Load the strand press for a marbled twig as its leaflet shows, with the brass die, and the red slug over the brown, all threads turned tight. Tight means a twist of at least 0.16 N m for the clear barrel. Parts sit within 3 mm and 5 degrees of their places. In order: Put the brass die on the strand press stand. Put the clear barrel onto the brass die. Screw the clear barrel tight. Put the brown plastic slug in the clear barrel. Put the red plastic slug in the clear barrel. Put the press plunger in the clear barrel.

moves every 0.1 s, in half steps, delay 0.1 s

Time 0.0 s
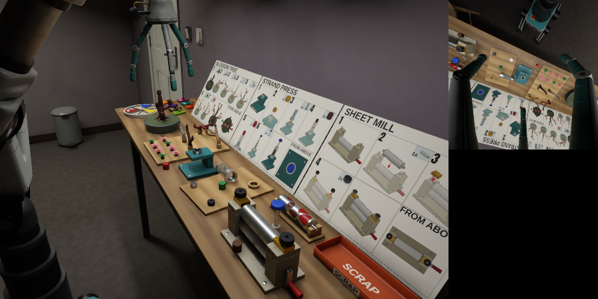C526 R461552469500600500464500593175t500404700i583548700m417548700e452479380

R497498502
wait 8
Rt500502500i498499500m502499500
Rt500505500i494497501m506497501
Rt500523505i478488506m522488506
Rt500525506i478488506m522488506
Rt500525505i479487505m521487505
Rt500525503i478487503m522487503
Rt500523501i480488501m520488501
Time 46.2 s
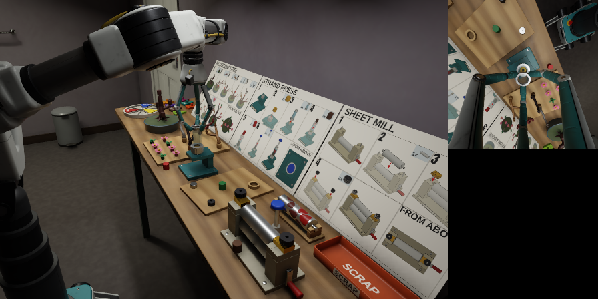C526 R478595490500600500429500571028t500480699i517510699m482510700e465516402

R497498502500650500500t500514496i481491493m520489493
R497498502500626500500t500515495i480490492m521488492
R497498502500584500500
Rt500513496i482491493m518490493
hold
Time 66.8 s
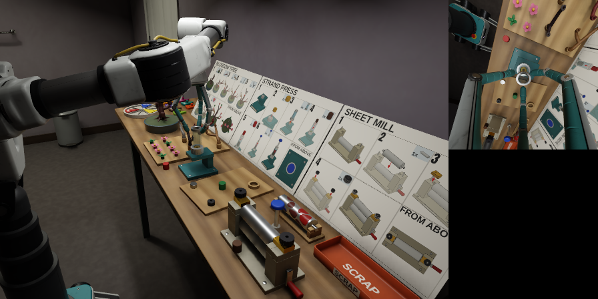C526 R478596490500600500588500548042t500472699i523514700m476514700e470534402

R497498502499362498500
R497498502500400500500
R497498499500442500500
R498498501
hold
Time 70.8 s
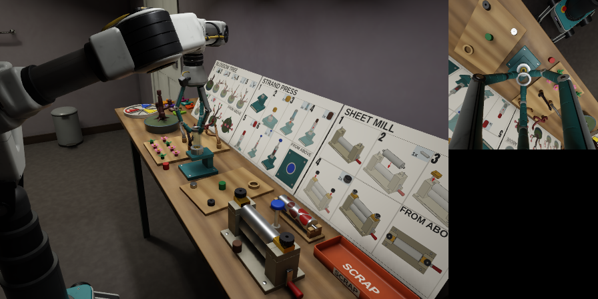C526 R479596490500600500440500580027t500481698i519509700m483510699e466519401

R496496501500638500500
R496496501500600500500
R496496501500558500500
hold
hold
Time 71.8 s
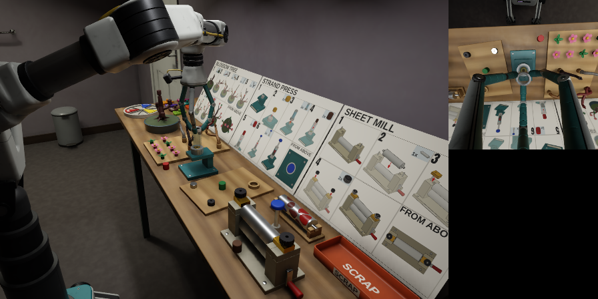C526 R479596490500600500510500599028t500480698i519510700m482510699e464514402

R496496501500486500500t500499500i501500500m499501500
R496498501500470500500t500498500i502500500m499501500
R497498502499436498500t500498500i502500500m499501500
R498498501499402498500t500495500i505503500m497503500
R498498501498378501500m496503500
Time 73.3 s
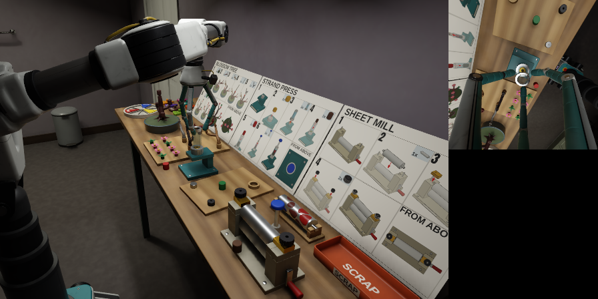C526 R478596490500600500414500449042t500472700i524513699m476514700e468524402

R497498499500360500500
R497498499500360500500
R497498502500358500500
R497498502500358500500e504514502
R497498502500366500500
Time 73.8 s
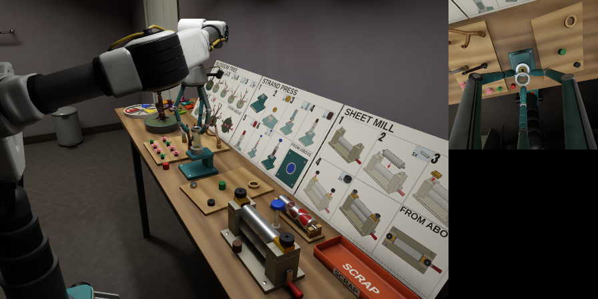C526 R479596490500600500483500401042t500472700i524513699m476514700e469528402

R497498502500402500500
R498498501500442500500
hold
hold
hold
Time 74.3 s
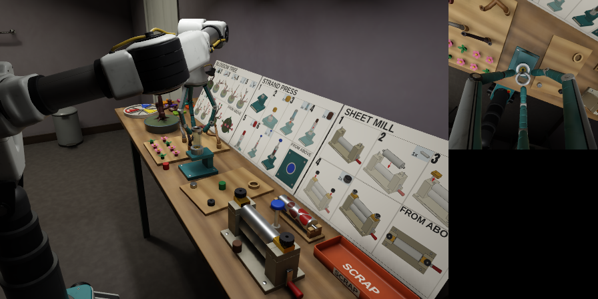C526 R479596490500600500535500407042t500472700i524513699m476514700e469529402

hold
R496498501500502500500t500503500i498499500m503498500
R496498501502506499500t500505500i496498500m504497500
R496498501502516499500t500505500m504497500
R498498501500528500500t500505500i496498500m504497500
R498498501500546500500t500501500i496498500m505497500
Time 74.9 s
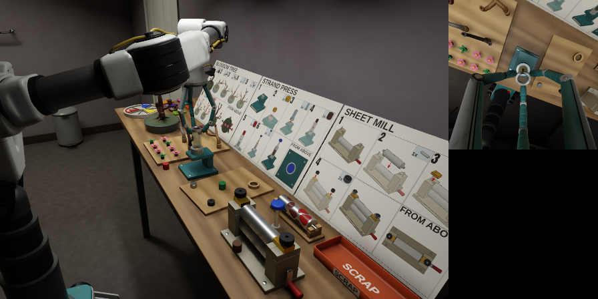C526 R478596490500600500531500405034t500477700i520512699m480511700e469529401

R498498501499560498500i496498500
R498498501499572498500t500505498i495498498m505497498
R497498502500574500500t500514496i488493496m513491495
R497498502500572500500t500517495i485492494m516488493
R497496502500566500500i485492494m516487493
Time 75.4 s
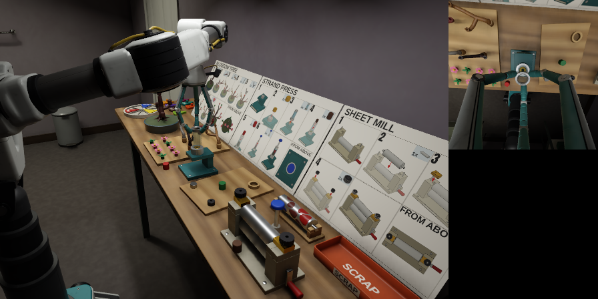C526 R478596490500600500494500400029t500478699i518510699m483512700e469528402

R497496499500562500500i484491494m516486493
R497496499500558500500i484491494m516485493
R497496499500556500500i483491494
R497496499500556500500t500516495m517485492
R497496499499558498500i483491494
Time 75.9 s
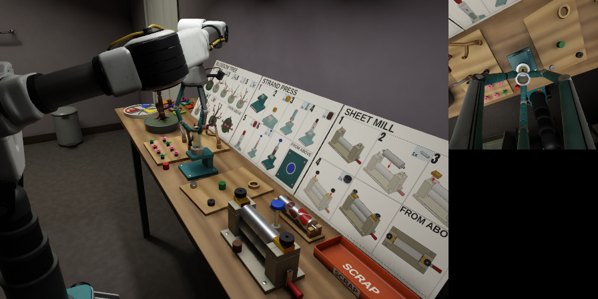C526 R478596490500600500453500412028t500479699i517510699m483511699e469527401

R498496501499558498500m518485492
R498496501499558498500t500517495i482490494m519484492e496486498
R498496501500556500500t500519494i480489492m521483490
R498496501500556500500t500520494i479488492m523482490
R497498499500556500500
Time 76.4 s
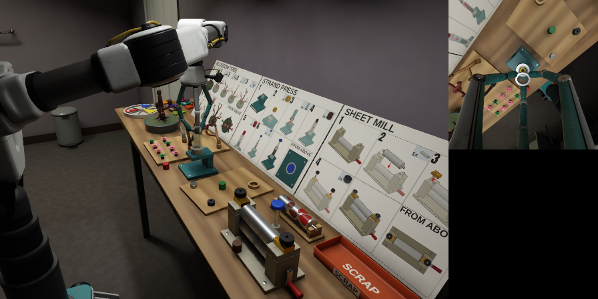C526 R478596490500600500423500436027t500479699i517510699m483510699e468525402

R497496499500558500500
R497496499500558500500
R497496499500558500500
R497496499500556500500
R497496499500556500500
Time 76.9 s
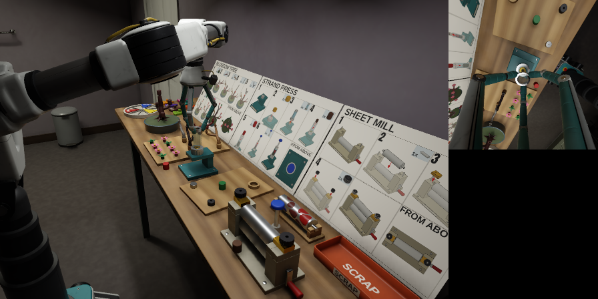C526 R478597490500600500404500471027t500480699i516510699m483510699e468524401

R497496499500556500500m522481489
R497496499499558498500
R497496499499558498500
R497496499499558498500
R497496499500556500500
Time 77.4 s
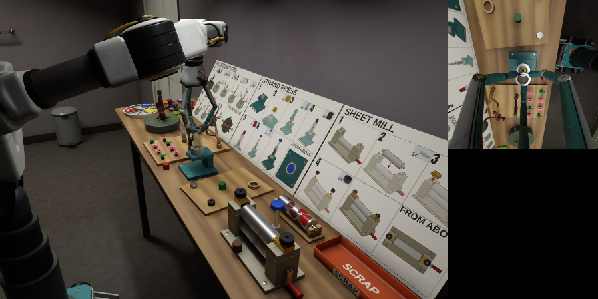C526 R478597490500600500400500510027t500480699i517509699m483511699e467522401

R497496499500558500500e497490502
R497496499500556500500m520478490
R497496499500546500500i476491492m519477490
R496496498500534500500
R498496497500526500500i475494491m517475490
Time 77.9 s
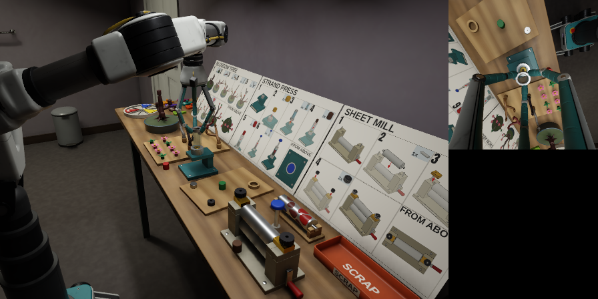C526 R478597490500600500412500547027t500479699i519507699m486512699e467520402

R497498499500500500500
hold
Ri475495491m517474489
hold
Rm516474489
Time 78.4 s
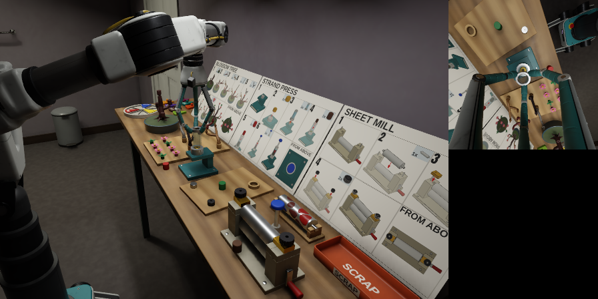C526 R478597490500600500413500549027t500480699i518508699m485512699e467520402

Rt500518494i477493492m518478490
Rt500509497i488497497m508489496
Rt500499500i500500501m500501500
Ri501501500m499500500
Rt500498500i501501500m498500500
Rt500498500i501501499m498499500
R497498502t500497500i503502500m497500500
Rt500495500i504504500m494501500
Rm494501500
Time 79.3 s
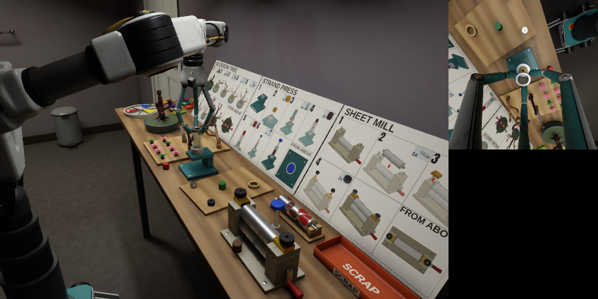C526 R478597490500600500413500549034t500476699i521510699m481514699e467520402

Ri502503500
hold
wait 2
R497488499
R497476499
R503460476501500497500
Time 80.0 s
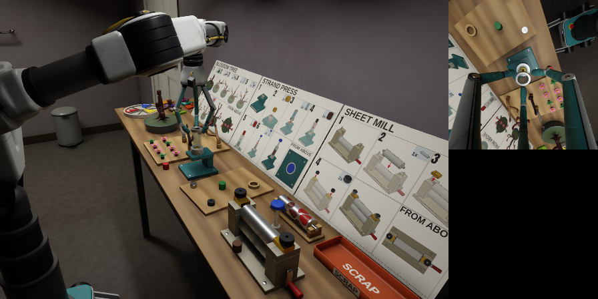C526 R478596490500600500413500549044t500472699i524514699m476515699e467520402

R512448440502502496500
R523452396504502492500
R533468361506504491500
R537490341508504487500
R538502333510504486500e471516321
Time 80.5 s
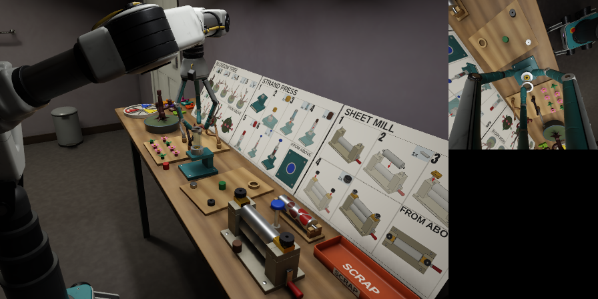C526 R482589477504600502413502550044t500472699i524514699m476515699e466517387

R539510330510504486500
R539510330510506483500
R537514331510506483500
R537514331510506483500
R537512331510506483500e412562340
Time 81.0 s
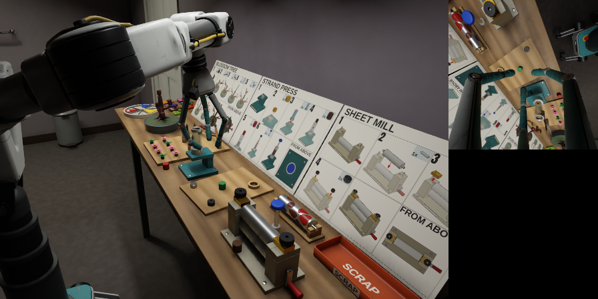C526 R491590444514599510416507553044t500472699i524514699m476515699e458522351

R539512330510506483500e401568349
R540516332509504484500e394568364
R540522332510504486500
R536540347506504488500
R530560368506504491500
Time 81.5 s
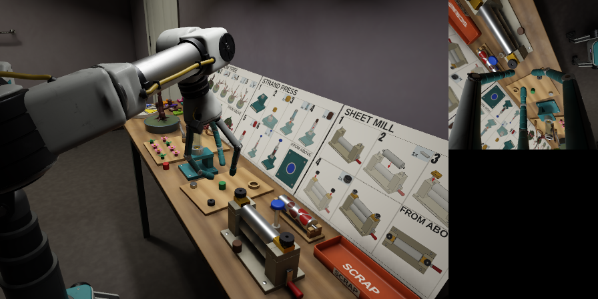C526 R502594407526595518419512557044t500472699i524514699m476515699e435539318

R521568403
R510560444502502496500
R503540476
hold
hold
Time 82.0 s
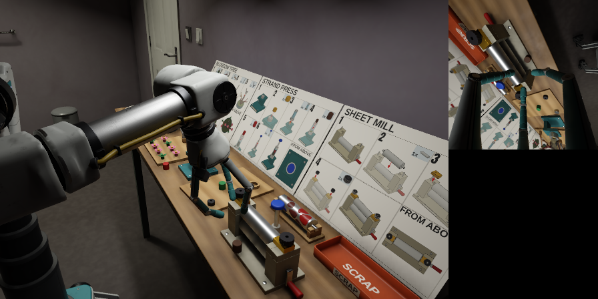C526 R505605392529594520420513558044t500472699i524514699m476515699e426546311

hold
hold
Rt500495500i499499500m501499500
Rt500491501i495498502m504497502
Rt500491501
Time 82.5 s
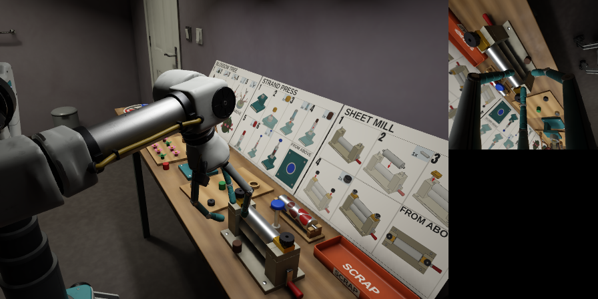C526 R505606392530594519420513558045t500469699i524514699m476514700e426546311

Rt500495500i495498501m505497501
Ri493496500m507496500
Ri493495500m508496500
Ri493496500m508496500
Ri492495499m508495499
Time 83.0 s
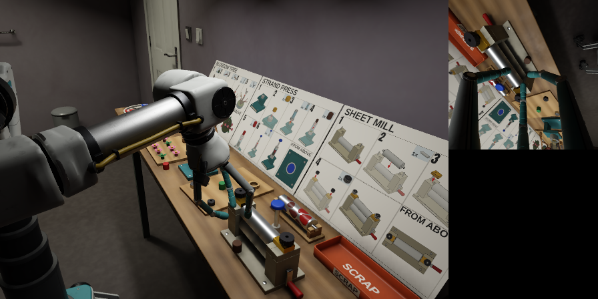C526 R505606392530594519420513558035t500462699i514508701m486509701e426546311

Ri492496498m508495498
hold
hold
R498504501i499499500
R498514501
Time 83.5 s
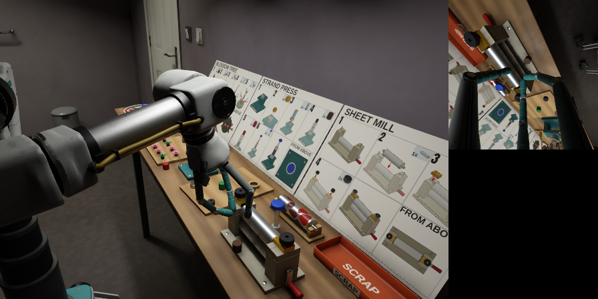C526 R505606392530594519420513558022t500462699i506504699m494503700e426546311

R497538502
R497562502
R494580502
R496590501
R496580501
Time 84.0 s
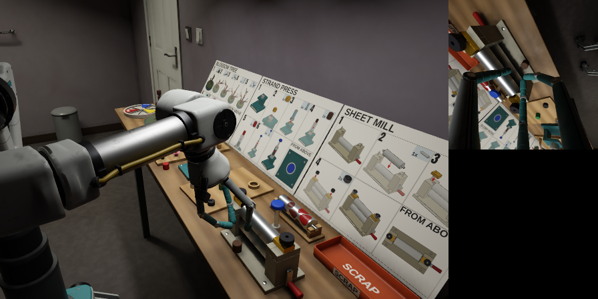C526 R506616392529594519420513558022t500462699i506503699m494503700e426548311

R497566502
R497542502
R497526502
hold
hold
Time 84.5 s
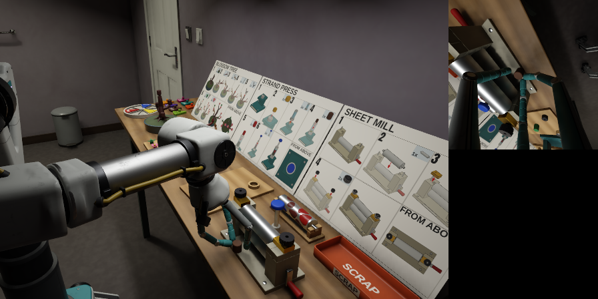C526 R505628392530594519420513558022t500462699i506503699m494503700e426550311

hold
hold
R497498499t500503500i498499500m503499500
R499498498t500505500i496498500m504498500
Rt500505500
Rt500505500
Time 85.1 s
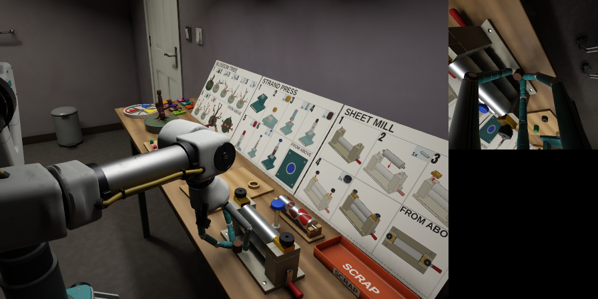C526 R505628392530594519420513558018t500466699i505503700m495502700e426550311

Rt500505500
Rt500505500
Rt500501499i496498498m505498498
Rt500505499i490495496m510495496
Rt500509497i485492493m515492493
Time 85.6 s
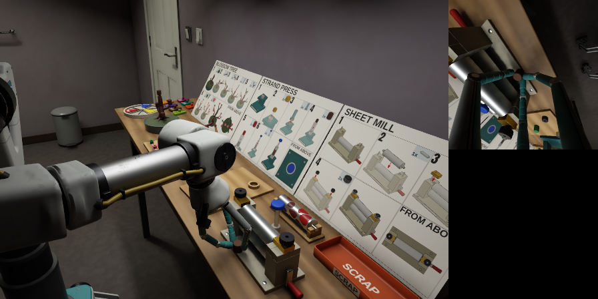C526 R506628392530594519420513558014t500470699i505502700m495502700e426550311

Rt500511497i484491492m516492492
Ri484492493m516492493
Rt500510498m516492493
R497494502i484492493
R497482502
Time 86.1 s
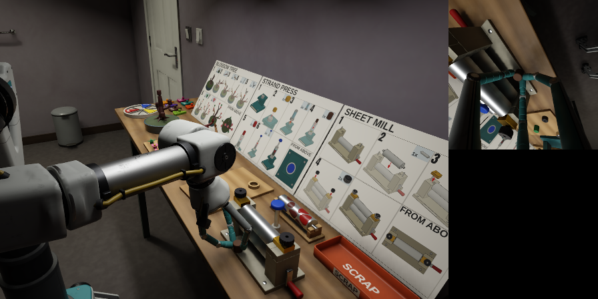C526 R506628392530594519420513558012t500472698i504501700m496501700e426550311

R497464502
R495424511e502484499
R491384523e508476504
R484358550500502500500e522464519
R474356576e539450532
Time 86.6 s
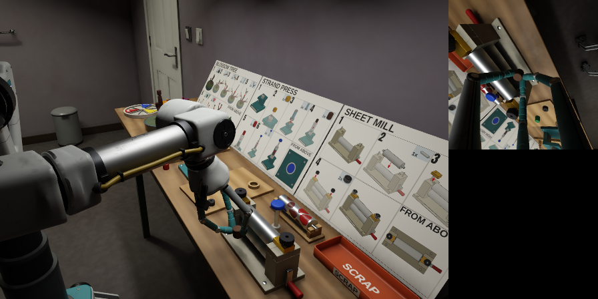C526 R505616394530593520420513559012t500472698i504501700m496501700e426548311

R466374606498504501500e560442549
R459396630498506501500e572436562
R452426652e582432580
R448450664500506500500e586430596
R447468670500506500500e586430611
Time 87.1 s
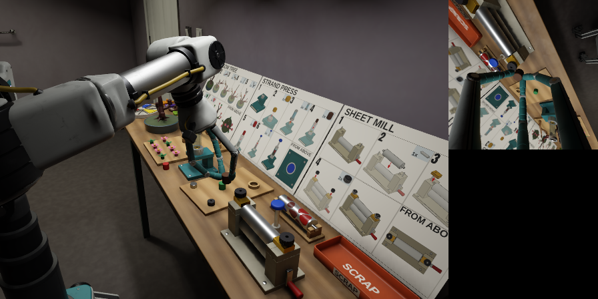C526 R498595416530594518422513561012t500472698i504501700m496501700e438536321

R445476671500508500500
R444480672500508500500
R444482672500508500500
R445484674502506499500e560446655
R445484674502506499500e548448659
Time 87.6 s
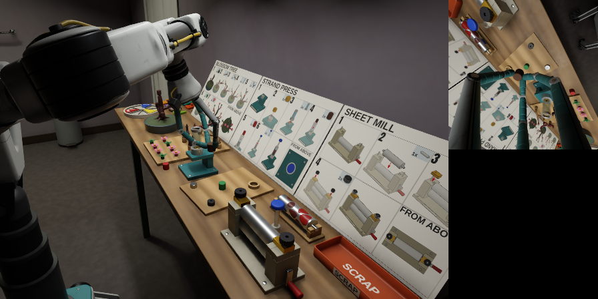C526 R488590450531594516425514565012t500472698i504501700m496501700e456522348

R445484674503506501500e536452662
R445484671503506501500
R450486656
R456492634502504499500
R467504593
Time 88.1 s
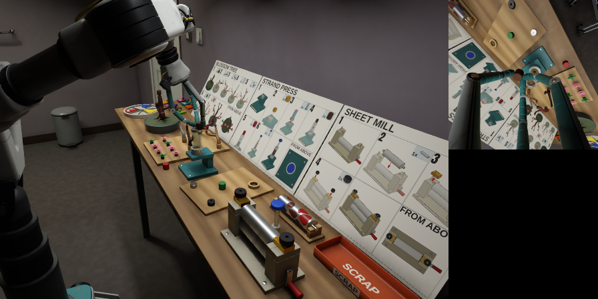C526 R479588483531594515428513568012t500472698i504501700m496501700e463512381

R480512552
R489512522
hold
R497502502
hold
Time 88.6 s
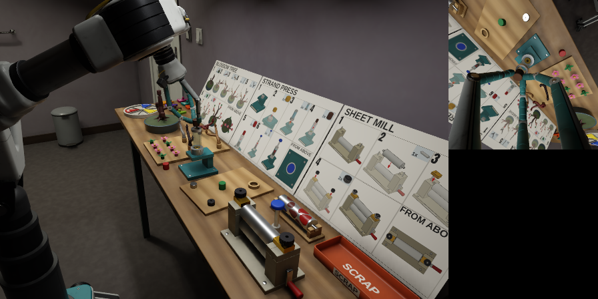C526 R476590492532594515429513569012t500472698i504501700m496501700e464512394

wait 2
R497500502499500503500
R498500504496500508500
R499502506495500513500
R502504506492500517500
R501506504493500515500
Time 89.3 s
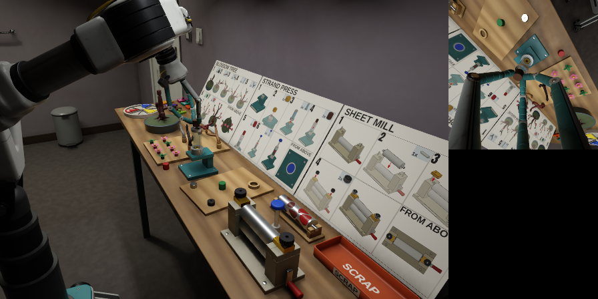C526 R476590492529595514428512569012t500472698i504501700m496501700e464513394

R499506503
R498508501
hold
R498506501501500502500
R498504501
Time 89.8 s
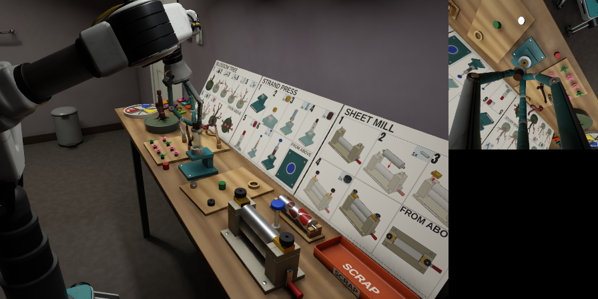C526 R476592492522597511427509568012t500472698i504501700m496501700e465515396

R497504502
hold
hold
hold
Rt500507499i488494495m512494495
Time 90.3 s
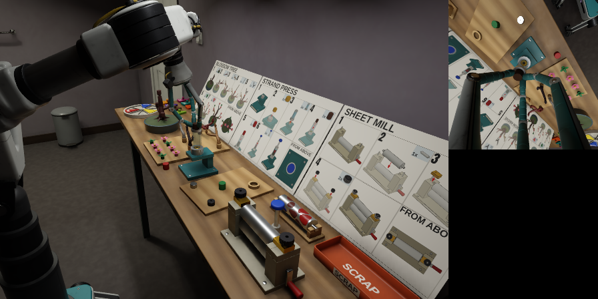C526 R476593493522597511427508568012t500472698i504501700m496501700e465516396

Rt500502500i496498499m504498499
Rt500499500i501500500m499500500
Rt500499500i501501500m499501500
Rt500498500i502501500m499501500
Rt500498500m498501500
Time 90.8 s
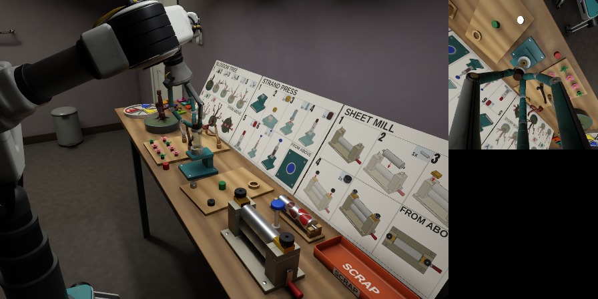C526 R476593493522597512427508568016t500470699i506502700m494502700e465516396

Rt500494500i506503500m494503500
Rt500489500i516510499m485509499
Rt500485500i525515499m478514499
Rt500490500i523514499m482512499
Rt500497501i511507500
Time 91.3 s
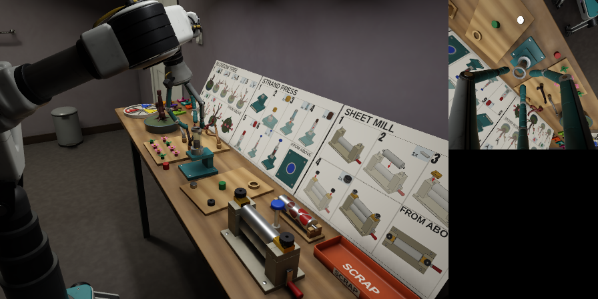C526 R476593493522597512427508568054t500455699i525514699m476513700e465516396

Rt500502500i502502500
Rt500504500
Rt500504500i499499500
Rt500504500
Rt500504500
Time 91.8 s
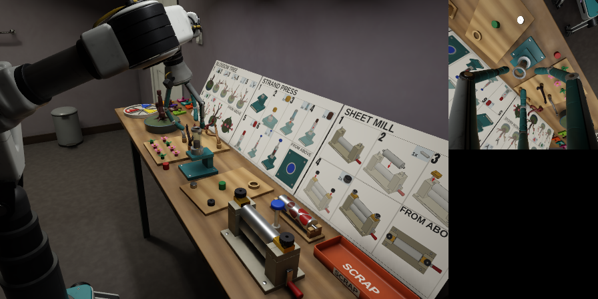C526 R476593493522597512427508568062t500458699i531518699m470518699e465516396

Rt500504500
Rt500504500
Rt500504500
hold
hold
hold
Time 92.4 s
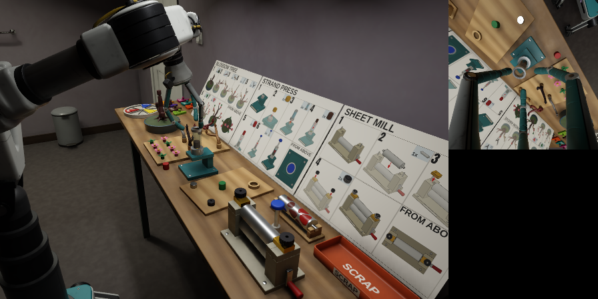C526 R476593493522597512427508568058t500465699i531517699m470518699e465516396

R498496501
R497486499
R493476500
R472472502498502501500
R447480507496504508500
R417514511491508516500
R398554514488510525500
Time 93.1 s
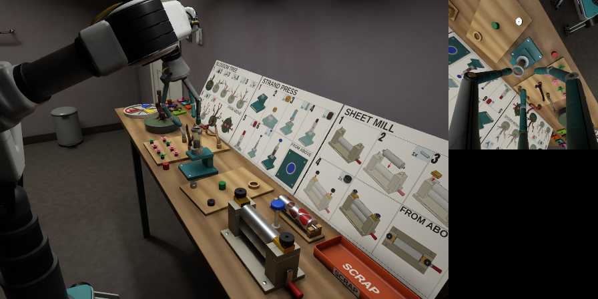C526 R473590493521597511428508569058t500465699i531517699m470518699e465514396

R397594513485514532500
R409620512485514532500
R432630508488512525500
R453626506
R473600504
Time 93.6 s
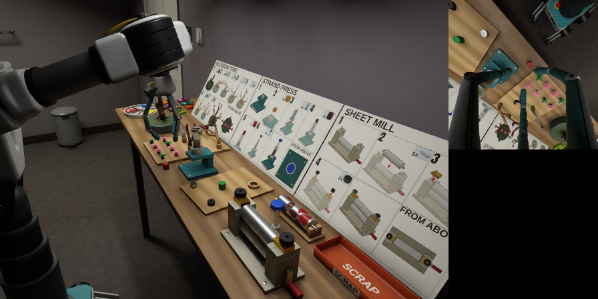C526 R454607494503600501433501574058t500465699i531517699m470518699e467523407

R484568501
R493534500501500502500
hold
R498504501
hold
